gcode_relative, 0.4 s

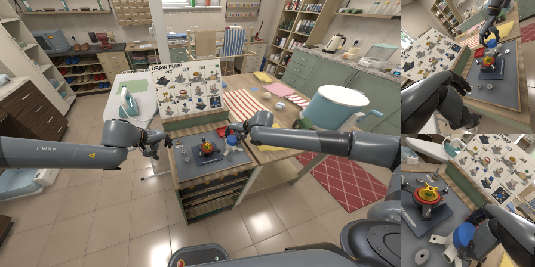R 589 -232 85, 0 1 -100, 90 44 0, 51, tips 16 13 124, 27 80 125, 6 81 125, -14 43 56. L 490 114 162, 0 0 -100, -83 56 0, 54, tips 17 -12 124, 27 -82 125, 6 -82 125, -13 -40 66. Base. Head -6 46. Camera 131 -9 618, 70 -8 -71, -11 -99 0

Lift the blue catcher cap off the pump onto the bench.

T1 G91 G1 X0.0 Y0.3 Z-0.3 A0.0 B0.0 C0.0 S62.7
T1 M100 (thumb) -1.6 -22.4 1.6
T1 M100 (index) 1.7 14.7 0.6
T1 M100 (middle) 0.0 14.6 1.3
T1 M100 (ring) 0.0 -1.3 2.0
T2 G91 G1 X0.0 Y0.0 Z0.0 A0.0 B0.0 C0.0 S54.3
